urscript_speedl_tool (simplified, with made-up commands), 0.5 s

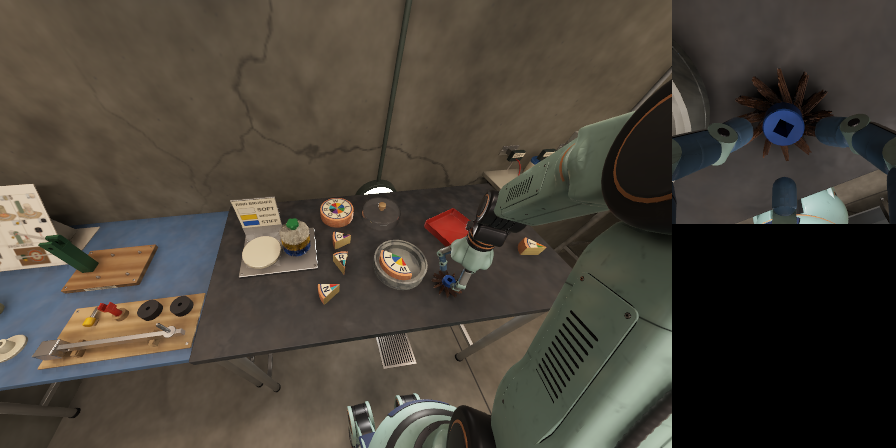R 336 564 326, 0 100 0, 65 0 -76, 48, tips 0 -32 146, 28 16 146, -27 16 147. Base. Camera 628, 0 73 68, 100 0 0

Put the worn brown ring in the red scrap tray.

speedl(in_tool([0.002, -0.003, 0.055, 0.00, 0.00, 0.00]), a=5)
rq_move(194)
set_thumb([0.000, 0.014, 0.000])
set_index([-0.006, -0.004, 0.000])
set_middle([0.012, -0.007, 0.000])
set_base([0.000, 0.000, 0.000])
